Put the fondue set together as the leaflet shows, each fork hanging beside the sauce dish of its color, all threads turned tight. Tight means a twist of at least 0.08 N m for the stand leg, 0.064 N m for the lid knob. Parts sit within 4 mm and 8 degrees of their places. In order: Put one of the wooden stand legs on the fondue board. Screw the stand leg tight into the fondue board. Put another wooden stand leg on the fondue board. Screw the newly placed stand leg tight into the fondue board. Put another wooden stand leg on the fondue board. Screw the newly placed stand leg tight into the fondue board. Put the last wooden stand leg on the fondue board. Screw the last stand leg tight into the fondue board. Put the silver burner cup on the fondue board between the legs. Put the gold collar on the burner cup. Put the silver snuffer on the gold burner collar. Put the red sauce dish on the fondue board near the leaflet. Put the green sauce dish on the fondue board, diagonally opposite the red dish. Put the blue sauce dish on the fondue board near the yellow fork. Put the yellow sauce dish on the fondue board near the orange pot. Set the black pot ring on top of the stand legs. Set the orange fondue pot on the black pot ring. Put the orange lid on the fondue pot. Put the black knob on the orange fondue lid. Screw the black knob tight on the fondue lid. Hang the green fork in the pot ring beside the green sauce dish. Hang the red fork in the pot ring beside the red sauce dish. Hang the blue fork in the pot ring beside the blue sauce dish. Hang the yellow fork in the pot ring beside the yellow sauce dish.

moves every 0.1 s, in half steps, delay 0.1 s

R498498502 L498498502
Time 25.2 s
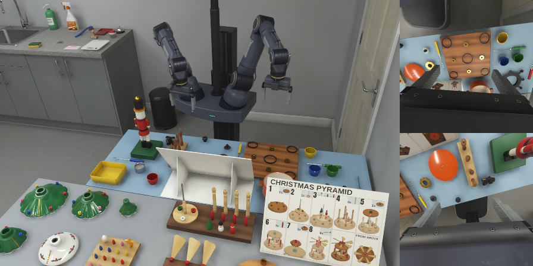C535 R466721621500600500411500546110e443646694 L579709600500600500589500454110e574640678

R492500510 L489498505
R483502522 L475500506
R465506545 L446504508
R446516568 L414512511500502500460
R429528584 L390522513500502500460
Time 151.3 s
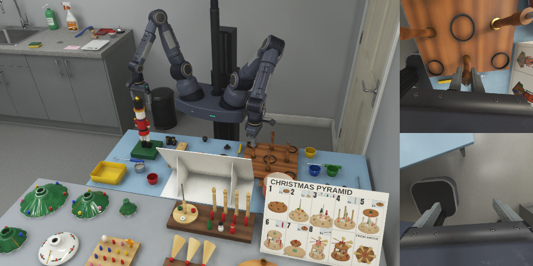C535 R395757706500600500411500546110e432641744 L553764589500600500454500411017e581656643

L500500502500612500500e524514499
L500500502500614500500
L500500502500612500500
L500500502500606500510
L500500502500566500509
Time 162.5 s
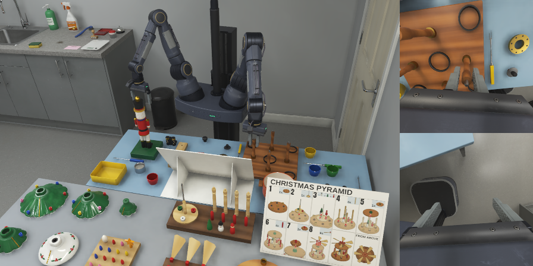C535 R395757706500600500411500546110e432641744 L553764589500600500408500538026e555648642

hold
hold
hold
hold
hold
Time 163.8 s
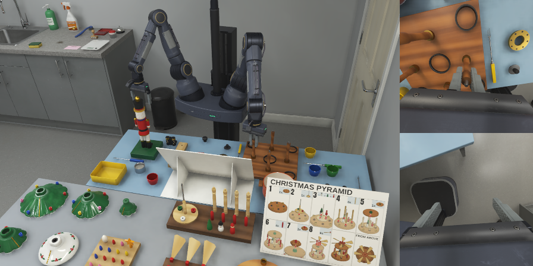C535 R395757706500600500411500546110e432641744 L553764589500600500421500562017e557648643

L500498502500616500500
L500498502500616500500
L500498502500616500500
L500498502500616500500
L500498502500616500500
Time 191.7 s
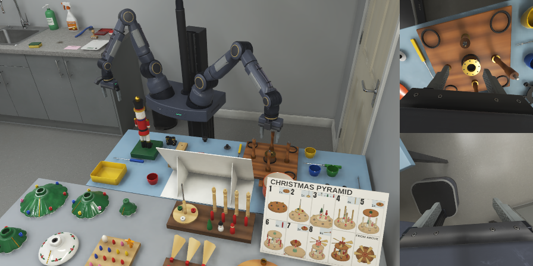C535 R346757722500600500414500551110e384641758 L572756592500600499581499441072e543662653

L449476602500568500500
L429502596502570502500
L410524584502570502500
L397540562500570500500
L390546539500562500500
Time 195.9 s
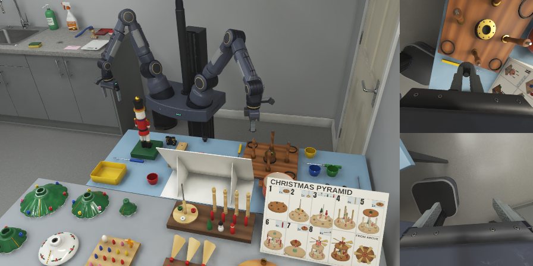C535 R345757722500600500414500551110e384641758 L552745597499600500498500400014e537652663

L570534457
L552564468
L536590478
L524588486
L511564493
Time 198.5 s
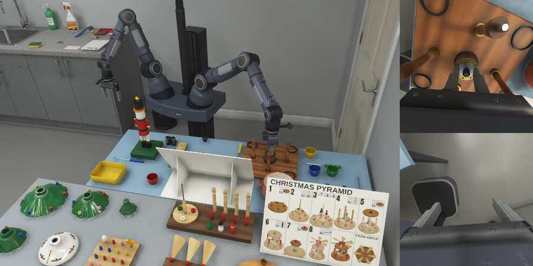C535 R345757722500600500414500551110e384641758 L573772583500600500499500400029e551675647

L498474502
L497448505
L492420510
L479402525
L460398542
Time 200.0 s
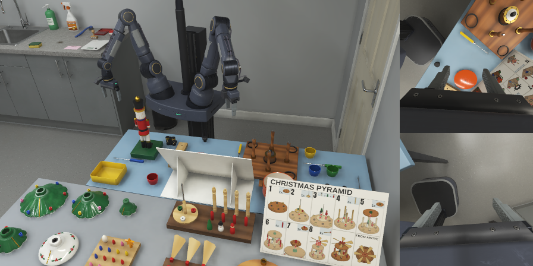C535 R345757722500600500414500551110e384641758 L523723610500600500535500406076e519639683

L373480508500434502500e495498503
L370486498500432502500
L378492487500436502500
L380496478500438502500
L388502468500440502500
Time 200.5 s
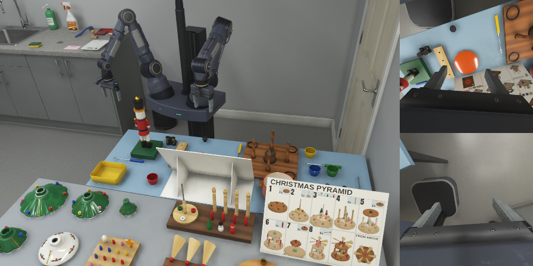C535 R345757722500600500414500551110e384641758 L489719610501600500583499444080e521640680

L386510458498438502500
L386516448498434502500
L392524440500434502500
L397530433500434502500
L404538427498432500500
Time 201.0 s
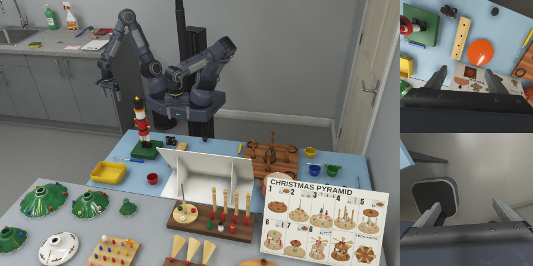C535 R345757722500600500414500551110e384641758 L458723596500600500600500501080e522655646

L415544425498434500500e418558420
L422554419498436502500e419564430
L432564417498434502500e415566441
L440572417498434500500e415570450
L447582422498434500500e417576457
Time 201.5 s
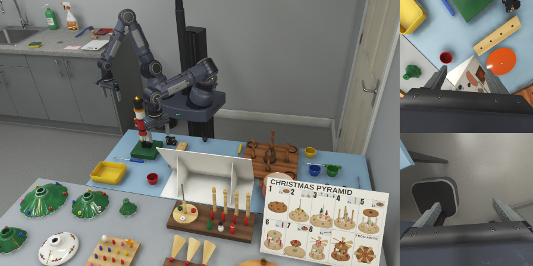C535 R345757722500600500414500551110e384641758 L435738575500600501581499559080e498672625

L455592428496434501500e423580466
L466596440497438503500
L475598452498444502500
L485586469498456500500
L493560485496474501500
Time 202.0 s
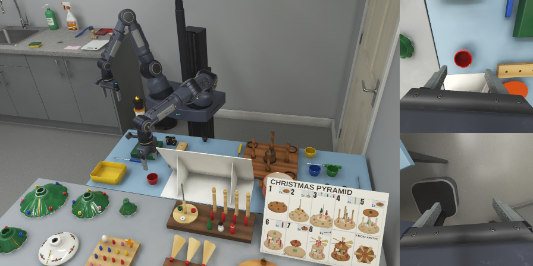C535 R345757722500600500414500551110e385641759 L424764559501600501537499593080e478693616

L501534494498486502500
hold
L503502497
L504498499498500500500
hold
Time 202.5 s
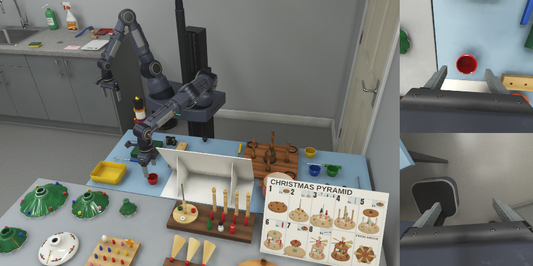C535 R345757722500600500414500551110e384641759 L423771558500600500528500596080e475699615

L502498502
L502506502
L504522501
L507540503
L505554503
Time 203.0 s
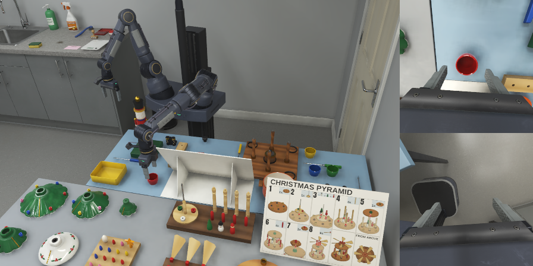C535 R345757722500600500414500551110e384641758 L424774558500600500528500596080e476699615

L502558502
L502544500500500500500
L502524502500500500460
L500510502500500500460
L500500502500500500460
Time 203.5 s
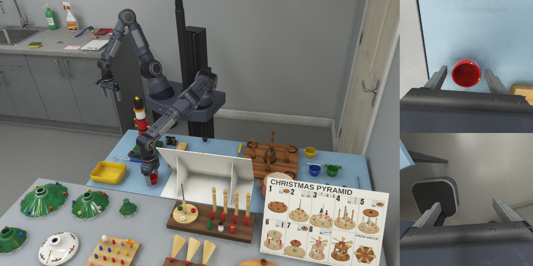C535 R345757722500600500414500551110e384641758 L424786558500600500528500596080e475705614

hold
L502498502500500500460
L502498502500500500460
L502498502500500500490
L502498502500500500490
L500494502500500500490
L497482505e504500499
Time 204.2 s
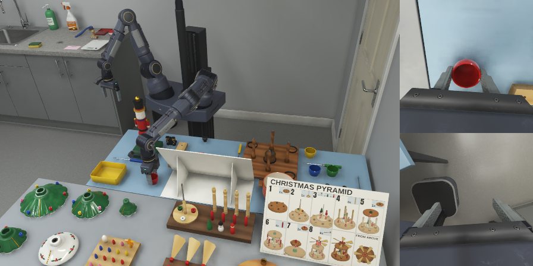C535 R345757722500600500414500551110e384641758 L424786558500600500528500596055e475706614

L491468516e509482502
L484456538
L479444560
L487432571
L510428570
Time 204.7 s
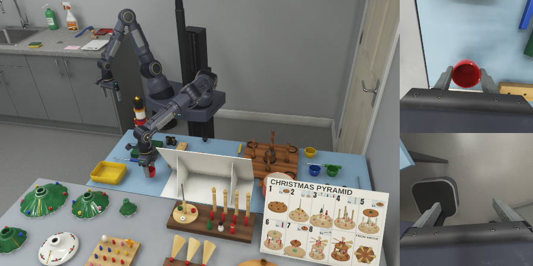C535 R345757722500600500414500551110e384641758 L420777565500600500528500596055e478697615

L538434559
L569448542
L602458524e591448521
L621470510
L633482499
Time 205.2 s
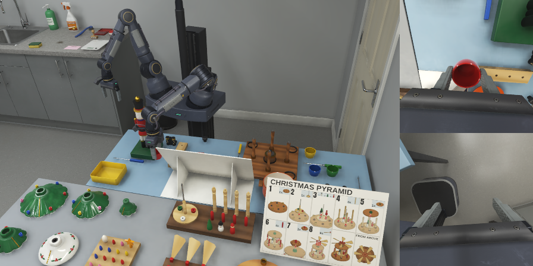C535 R345757722500600500414500551110e384641758 L433761578500600499528501596055e495677621

L632490493
L634496486e580482529
L631502483e573492524
L633506480e567496526
L629508479
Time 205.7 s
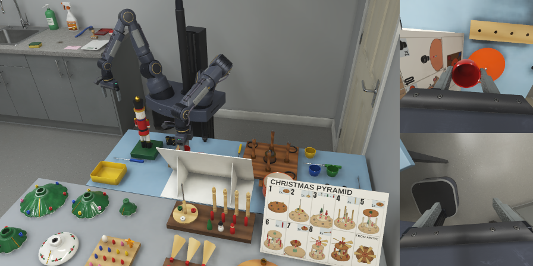C535 R345757722500600500414500551110e384641758 L466759576500600500528500596055e518670629

L631510479
L631514479
L627516480e548516514
L629518479e549524509
L631522481
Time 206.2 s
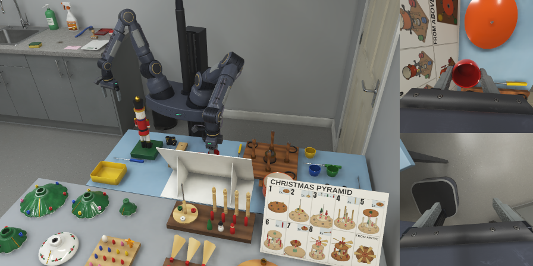C535 R345757722500600500414500551110e384641758 L501762570500600500528500596055e532671635

L623526482
L612530489
L597530494
L563524498
L533518501
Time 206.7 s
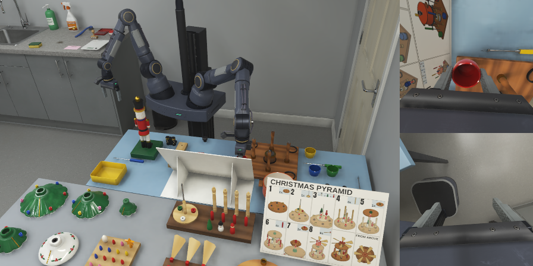C535 R346757722500600500414500551110e384641758 L537771565500600500528500596055e543679636

hold
hold
L498498502
hold
L498502502e506506501
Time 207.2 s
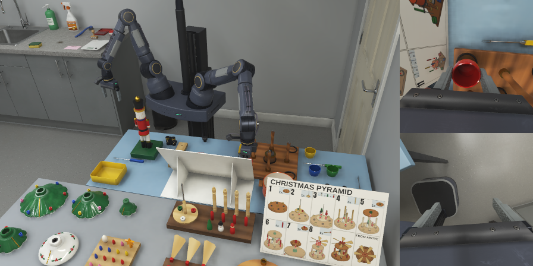C535 R345757722500600500414500551110e384641758 L541773565500600500528500596055e544681635

L498508502
L499518504
L499522504
L498522502
L500518502
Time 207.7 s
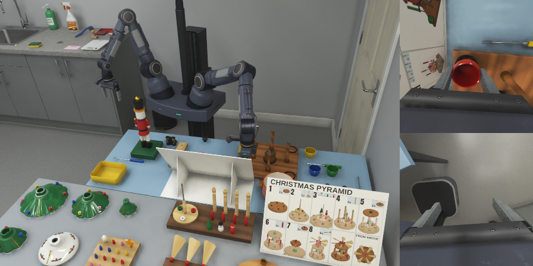C535 R345757722500600500414500551110e384641758 L541777565500600500528500596055e545683635

L500514502
hold
hold
L500500502500500500516
hold
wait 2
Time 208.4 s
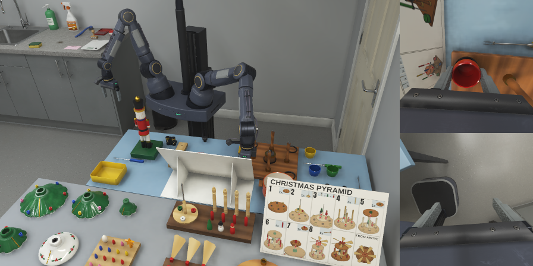C535 R345757722500600500414500551110e384641758 L541781565500600500528500596055e545685634

hold
hold
L498496502
L498484502
L500468502
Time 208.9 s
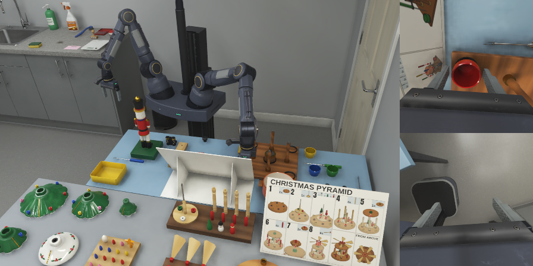C535 R345757722500600500414500551110e384641758 L541780565500600500528500596071e545685634

L500454502500506500500
L498442502500516500500
L498422502500542500500
L501408506500568500509e506472527
L505396511500586500500
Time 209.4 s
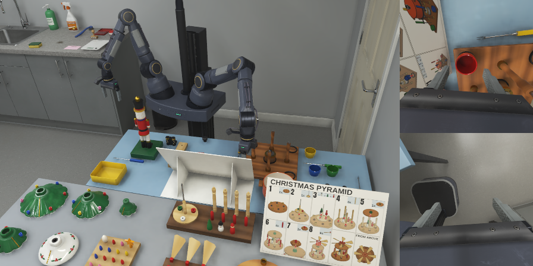C535 R345757722500600500414500551110e384641758 L541765565500600500549500587071e544678637

L508398517500590500500
L510416524500578500500
L511444532500562500500
L512472534500546500500
L511492528502530500500
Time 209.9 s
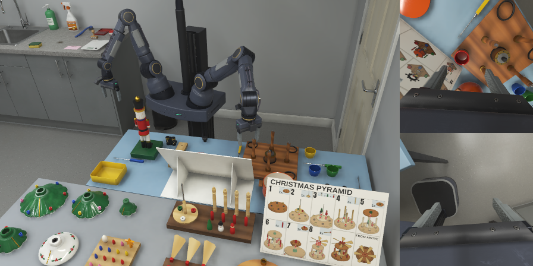C535 R345757722500600500414500551110e384641758 L543744570500600499592500538080e545669647

L506500519502516502500
L502500508500506502500
hold
L500498502
hold
B499504500
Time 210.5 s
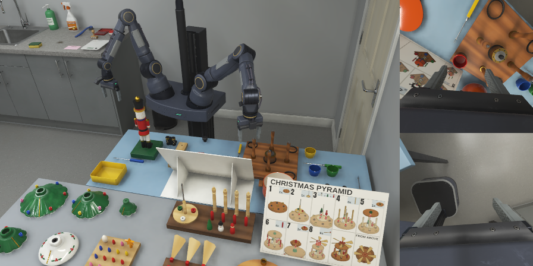C535 R345757722500600500414500551110e384641758 L545743574500600500597500524080e546667650

B497511500
L502500502 B494521500
L504500501500500500500 B492531500
B490539500
B487546500
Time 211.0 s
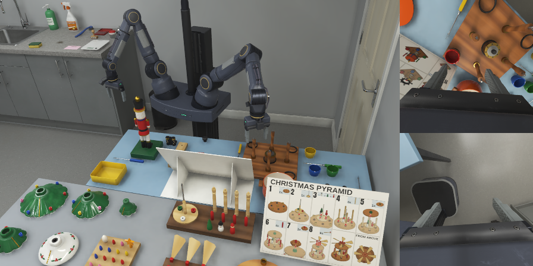C535 R356757719500600500414500551110e393641756 L555743571500600500597500524080e555667648

B485553500
B484559499
B484561500
B483565500
B482567500
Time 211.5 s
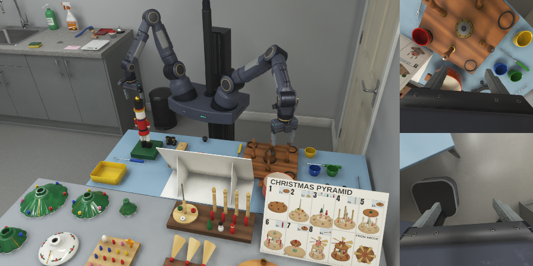C535 R386757711500600500414500551110e422641748 L586743562500600500597500524080e584667640

B482567499
B483563500
L497498503 B484560500
B485556500
B487550500
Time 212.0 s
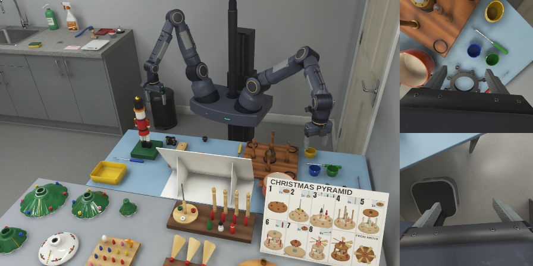C535 R421757701500600500414500551110e457641738 L620743553500600500597500524080e619667630

B489542500
B491534500
B493526500
B495516500
B498508500
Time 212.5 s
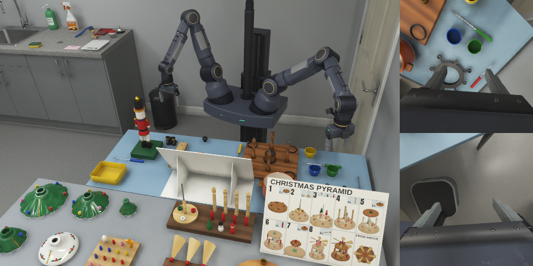C535 R441757695500600500414500551110e478641732 L640744547500600500597500524080e640667624

hold
hold
hold
hold
L502506508500510500500
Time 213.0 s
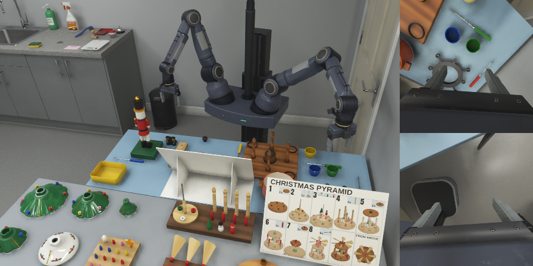C535 R442757695500600500414500551110e480641731 L641743547500600500597500524080e642667623

L503516514500522500500
L506534519500540500500
L507554523500560500500
L508572525500578500500
L510582526500588500500e536536506
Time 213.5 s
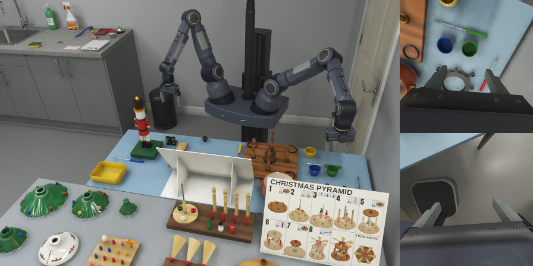C535 R442757695500600500414500551110e480641731 L642753551500600500599500486080e645669625

L510576524500582500500e536538506
L507562523500570500500e530532506
L504540520498548500500
L505524515498530500500
L504510509500514500500
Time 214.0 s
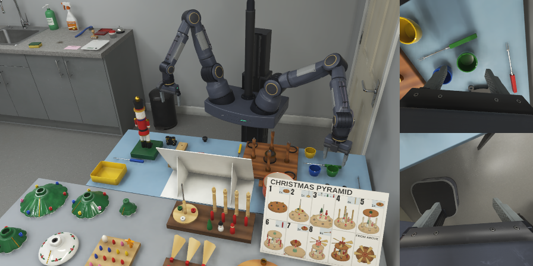C535 R442757695500600500414500551110e480641731 L644770556500600500574500433080e653677626

hold
hold
L500514498
L499534496500500498500
L499550496
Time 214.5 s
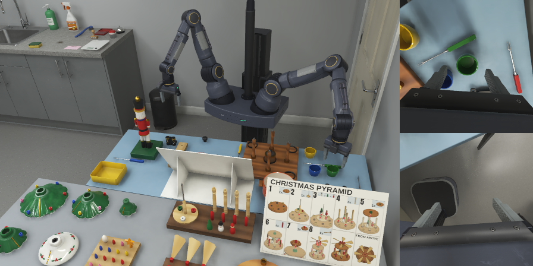C535 R442757695500600500414500551110e480641731 L644772557500600500570500428080e654678626

L498556498
L500548500
L500530500500500500460
L500512502500500500460
L500502502498500500460
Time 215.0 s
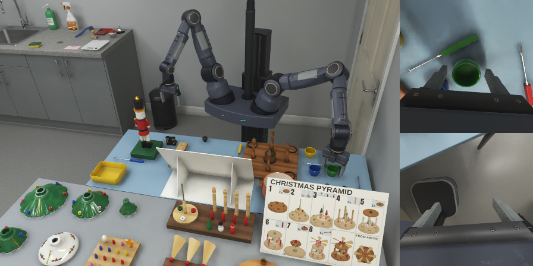C535 R442757695500600500414500551110e480641731 L644785556500600501569500428080e655685621

hold
hold
L498498502500500500460
L498498502500500500460
L498498502500500500490
L498496502500500500490
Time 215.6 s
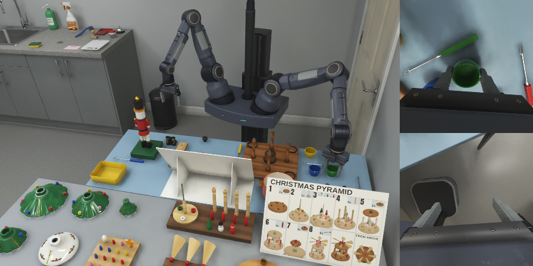C535 R442757695500600500414500551110e480641731 L644786556500600500569500428055e655685621

L500486502500500500490
L498470502500502500500
L494450508500514500500e498474519
L486436518500526500500e496464530
L471432537500534500500e490450539
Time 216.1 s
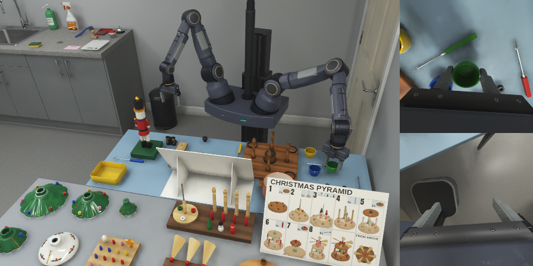C535 R442757695500600500414500551110e480641731 L643778557500600500564500423055e655682623

L453438556500540500500e486440546
L439450573500546500500e480436550
L429466586502548500500e475438551
L425482593502550500500e472446547
L421492594500552502500e470452542
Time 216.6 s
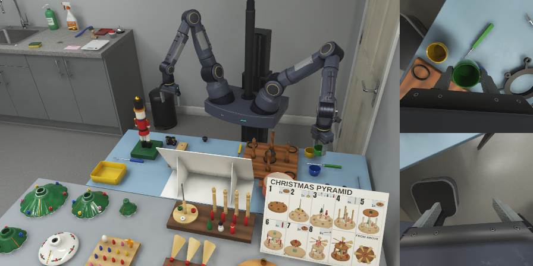C535 R442757695500600500414500551110e480641731 L628765575501600500528499404055e650666636

L422504591500550502500e473460533
L424514591502550502500e474470522
L434526580502546502500e485486505
L445532566500538500500e498502492
L465530543500526500500e509512484
